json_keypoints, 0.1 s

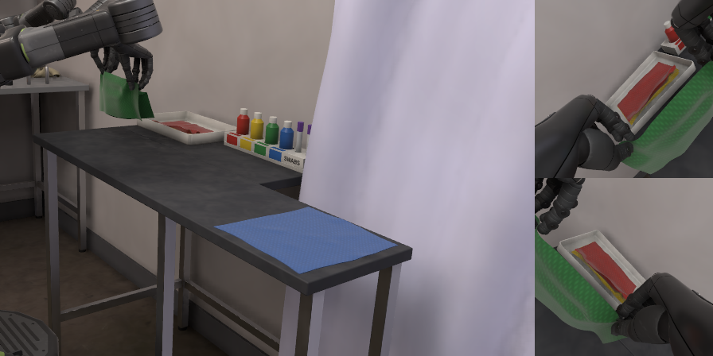R 478 -90 176, 10 0 -100, 97 23 9, 0, tips 16 38 127, 23 53 127, 3 52 128, -13 47 122, -28 49 109. L 478 87 190, 10 0 -100, -97 24 -10, 2, tips 14 -43 124, 22 -55 126, 4 -65 124, -13 -55 121, -28 -56 110. Base. Camera -406 -1652 445, 64 71 -28, 75 -65 7
{"right": {"points": [466.8, -89.7, 295.4, 468.8, -92.2, 175.0, 488.2, -87.6, 176.9], "thumb": [15.6, 38.1, 126.6], "index": [22.6, 53.2, 126.6], "middle": [3.1, 52.3, 128.2], "ring": [-12.7, 47.5, 121.9], "little": [-27.7, 48.8, 109.1]}, "left": {"points": [466.0, 86.4, 309.4, 467.3, 89.2, 188.9, 488.5, 83.9, 191.0], "thumb": [13.9, -43.2, 123.6], "index": [21.8, -55.2, 126.1], "middle": [4.3, -65.0, 124.4], "ring": [-12.7, -55.1, 121.4], "little": [-27.5, -56.4, 109.6]}, "base": [0.0, 0.0, 0.000]}

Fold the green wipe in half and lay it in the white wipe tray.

{"right": {"points": [469.1, -90.0, 295.3, 471.2, -92.6, 174.9, 490.5, -87.9, 176.8], "thumb": [16.9, 60.9, 119.4], "index": [20.4, 40.5, 122.2], "middle": [4.2, 43.2, 123.6], "ring": [-12.7, 48.2, 121.9], "little": [-27.3, 49.2, 109.3]}, "left": {"points": [468.5, 86.0, 309.3, 470.4, 88.7, 188.9, 490.2, 83.7, 190.9], "thumb": [16.5, -55.4, 118.9], "index": [20.5, -44.4, 122.1], "middle": [4.2, -65.7, 124.5], "ring": [-12.7, -55.7, 121.5], "little": [-27.4, -56.3, 109.6]}}
